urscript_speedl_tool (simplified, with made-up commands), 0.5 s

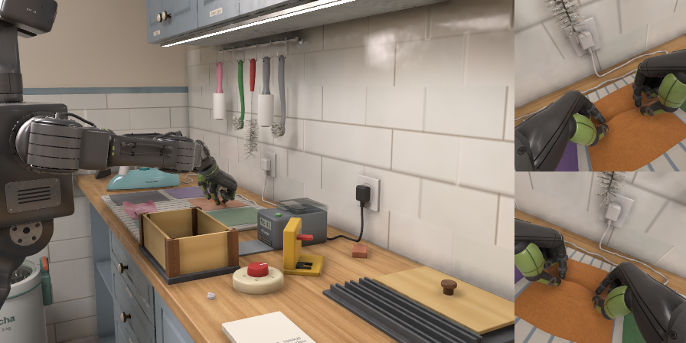R -123 379 1616, -14 94 31, 90 0 43, 0, tips 16 38 122, 16 57 124, 7 43 73, -10 40 65, -21 39 59. L -162 378 1700, 13 94 -31, -91 -1 -42, 0, tips 16 -39 123, 16 -55 124, 6 -45 62, -10 -43 56, -22 -41 51. Base. Camera 406, 0 17 99, 100 1 0

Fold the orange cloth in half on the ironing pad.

right: speedl(in_tool([0.000, -0.001, -0.002, 0.00, 0.00, 0.00]), a=5)
right: rq_move(255)
right: set_thumb([0.001, 0.021, -0.008])
right: set_index([0.003, -0.020, -0.008])
right: set_middle([0.000, 0.000, -0.012])
right: set_ring([0.000, 0.000, -0.009])
right: set_little([0.001, 0.001, -0.011])
left: speedl(in_tool([0.000, 0.000, 0.000, 0.00, 0.00, 0.00]), a=5)
left: rq_move(255)
left: set_thumb([0.000, 0.000, 0.000])
left: set_index([0.000, 0.000, 0.000])
left: set_middle([0.000, 0.000, 0.000])
left: set_ring([0.000, 0.000, 0.000])
left: set_little([0.000, 0.000, 0.000])
set_base([0.000, 0.000, 0.000])
